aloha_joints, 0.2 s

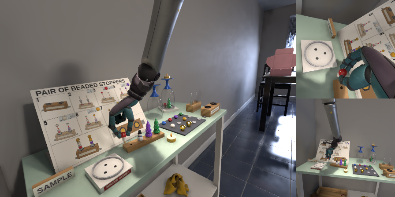R joints 15 64 -1 84 69 35 -119, 603 -43 91, -5 2 -100, 72 70 -2, 14, tips 15 32 124, 24 61 126, 6 61 125, -10 41 59, -22 41 53. Torso joints 888. Camera 230 244 321, 63 -74 -23, -77 -63 -7
[0.266, 1.113, -0.019, 1.469, 1.212, 0.615, -2.073, 0.15, 0.015, 0.032, 0.124, 0.024, 0.061, 0.126, 0.006, 0.061, 0.125, -0.010, 0.041, 0.059, -0.022, 0.041, 0.053, 0.888]

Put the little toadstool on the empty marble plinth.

[0.167, 1.118, -0.073, 1.418, 1.048, 0.740, -1.974, 0.00, 0.015, 0.038, 0.123, 0.023, 0.057, 0.125, 0.006, 0.059, 0.124, -0.010, 0.041, 0.059, -0.021, 0.040, 0.053, 0.888]
